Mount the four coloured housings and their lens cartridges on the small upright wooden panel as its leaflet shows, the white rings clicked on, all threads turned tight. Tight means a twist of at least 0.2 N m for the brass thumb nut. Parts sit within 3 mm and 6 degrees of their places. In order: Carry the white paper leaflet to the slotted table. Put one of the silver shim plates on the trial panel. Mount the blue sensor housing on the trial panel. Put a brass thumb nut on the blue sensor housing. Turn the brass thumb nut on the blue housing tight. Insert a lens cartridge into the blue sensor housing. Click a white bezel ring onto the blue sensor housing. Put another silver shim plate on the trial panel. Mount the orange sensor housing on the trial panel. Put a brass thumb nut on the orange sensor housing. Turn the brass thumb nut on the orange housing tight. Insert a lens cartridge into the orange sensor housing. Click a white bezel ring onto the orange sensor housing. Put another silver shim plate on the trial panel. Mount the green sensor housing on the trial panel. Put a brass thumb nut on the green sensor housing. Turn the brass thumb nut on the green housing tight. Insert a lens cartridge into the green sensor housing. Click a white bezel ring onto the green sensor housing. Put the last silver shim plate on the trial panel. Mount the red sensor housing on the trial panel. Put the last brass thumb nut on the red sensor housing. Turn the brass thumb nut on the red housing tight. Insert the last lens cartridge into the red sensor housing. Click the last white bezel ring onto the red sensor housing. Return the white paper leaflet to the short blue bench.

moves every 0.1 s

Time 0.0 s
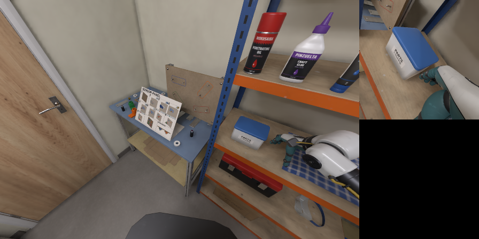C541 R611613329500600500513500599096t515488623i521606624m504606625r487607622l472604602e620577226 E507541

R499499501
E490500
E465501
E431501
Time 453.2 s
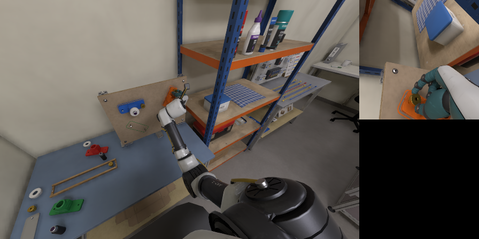C542 R492585414451500587576550542004t505534625i524561626m506544570r490541563l478540556e515617298 E470542

Rt515515495i495486494
R499498498i496485494
hold
Rt506499500i496501500
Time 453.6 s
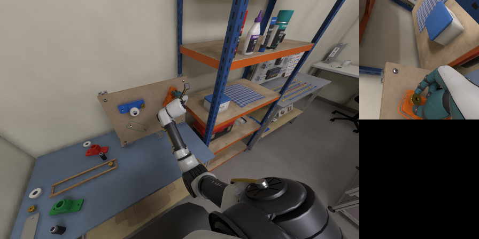C542 R492585414451500587576549542008t509531625i517563625m506544570r490541563l478540556e515617298 E470542

Rt505496500i498504500
Rt505495500i499505500
Rt500497500i503503500
Rt492500500i508500500
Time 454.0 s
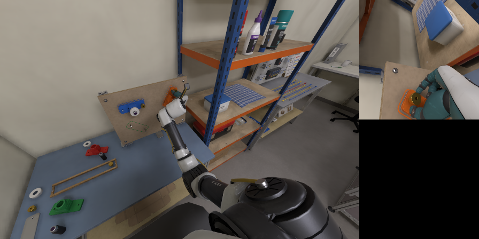C542 R492585414451500587576550542015t513526625i516568625m506544570r490541563l478540556e515617299 E470542

Rt487505500i512496500
R500498499t487508500i512493500
Rt493509499i506492499
Rt503511499i498490498
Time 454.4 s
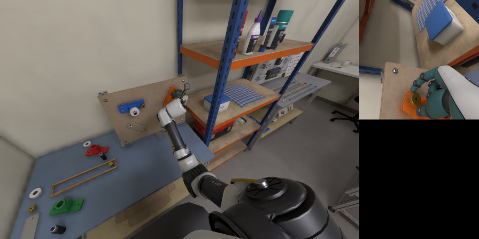C542 R492585414451500587576550542005t499532625i530561625m506544570r490541563l478540556e515617299 E470542

Rt511514499i493486496
Rt513514498i493485495
Rt514509499i494489496
Rt514509499
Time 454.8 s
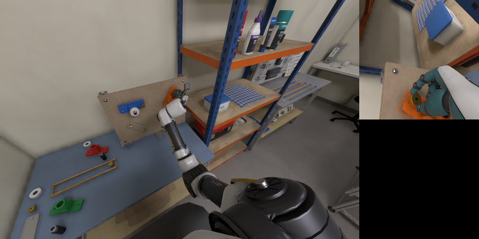C542 R492585414451500587576550542000t502536625i527558625m506544570r490541563l478540556e515617299 E470542

Rt514510498i494488495
Rt515511497i494488495
Rt516512496i494487494
Rt516513496
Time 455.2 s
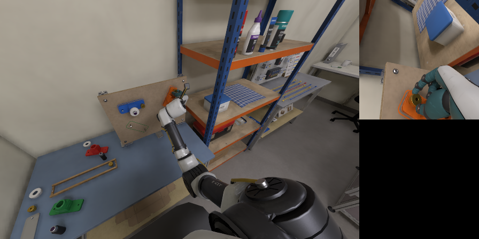C542 R492585414451500587576549542003t503534624i523560626m506544570r490541563l478540556e515617299 E470542

Rt516514495i495486494
Rt516515495
hold
Rt509511497i501489496
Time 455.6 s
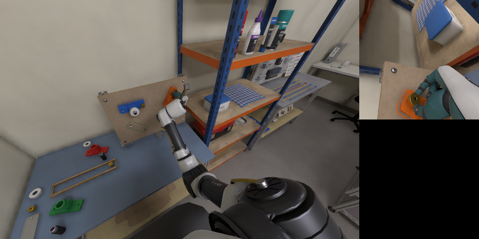C542 R492586414451501587576550542004t508533624i515561625m506544570r490541563l478540556e515617298 E470542

Rt506499500i500500499
Rt506492501i500507500
hold
hold
